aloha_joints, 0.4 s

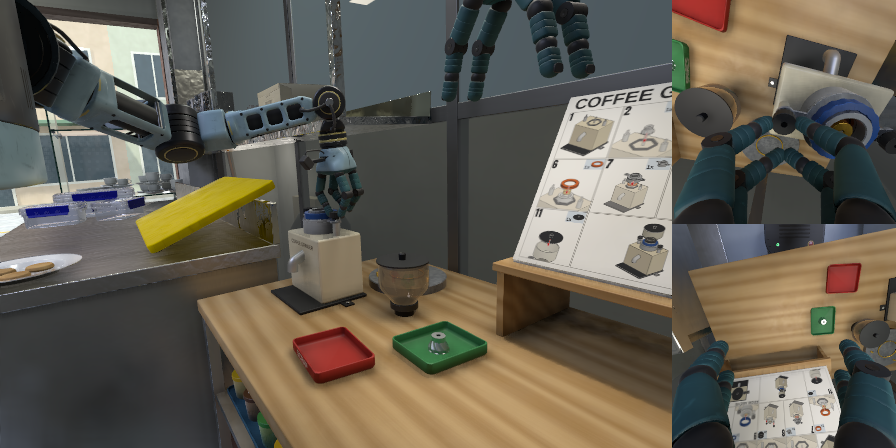R joints 98 12 -74 57 -93 109 136, 564 -78 389, 0 0 -100, 0 100 0, 112, tips 19 -66 131, 19 66 131, -19 66 131, -19 -66 131. L joints 58 50 -48 78 -116 97 129, 557 374 206, 8 3 -100, -37 93 0, 20, tips 19 18 131, 19 -18 131, -19 -6 127, -19 7 127. Torso joints 738. Base. Camera 256 -387 324, 35 92 -18, 93 -36 -6
[1.013, 0.880, -0.838, 1.359, -2.031, 1.691, 2.251, 0.18, 0.019, 0.018, 0.131, 0.019, -0.018, 0.131, -0.019, -0.006, 0.127, -0.019, 0.007, 0.127, 1.716, 0.205, -1.296, 0.991, -1.619, 1.902, 2.369, 1.00, 0.019, -0.066, 0.131, 0.019, 0.066, 0.131, -0.019, 0.066, 0.131, -0.019, -0.066, 0.131, 0.738, 0.000, 0.000, 0.000]

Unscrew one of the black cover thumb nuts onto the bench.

[1.048, 0.900, -0.896, 1.360, -1.918, 1.653, 1.330, 0.29, 0.019, 0.024, 0.131, 0.019, -0.024, 0.131, -0.019, -0.019, 0.130, -0.019, 0.019, 0.129, 1.716, 0.207, -1.296, 0.995, -1.618, 1.903, 2.370, 1.00, 0.019, -0.066, 0.131, 0.019, 0.066, 0.131, -0.019, 0.066, 0.131, -0.019, -0.066, 0.131, 0.738, 0.000, 0.000, 0.000]
